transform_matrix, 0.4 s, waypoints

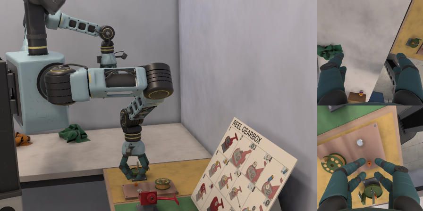R 355 -37 59, 0 0 -100, -84 54 0, 19, tips 19 -17 131, 19 18 131, -19 17 131, -19 -17 131. L 426 410 330, 0 0 -100, 0 -100 0, 112, tips 19 66 131, 19 -66 131, -19 -66 131, -19 66 131. Base. Camera -215 -1522 679, 40 89 -22, 91 -42 -3
right matrix: -0.538 -0.843 0.002 0.355 -0.843 0.538 0.005 -0.037 -0.005 0.001 -1.000 0.059; gripper: 0.019; thumb: 0.019 -0.017 0.131; index: 0.019 0.018 0.131; middle: -0.019 0.017 0.131; ring: -0.019 -0.017 0.131
left matrix: 1.000 0.000 -0.002 0.426 0.000 -1.000 -0.002 0.410 -0.002 0.002 -1.000 0.330; gripper: 0.112; thumb: 0.019 0.066 0.131; index: 0.019 -0.066 0.131; middle: -0.019 -0.066 0.131; ring: -0.019 0.066 0.131
base: 0.000 0.000 0.000

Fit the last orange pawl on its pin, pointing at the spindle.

right matrix: -0.550 -0.835 -0.002 0.349 -0.835 0.550 -0.001 -0.049 0.002 0.001 -1.000 0.040; gripper: 0.018; thumb: 0.018 -0.017 0.131; index: 0.019 0.017 0.132
left matrix: 1.000 0.000 -0.001 0.426 0.000 -1.000 -0.001 0.410 -0.001 0.001 -1.000 0.330
base: 0.001 0.001 -0.001
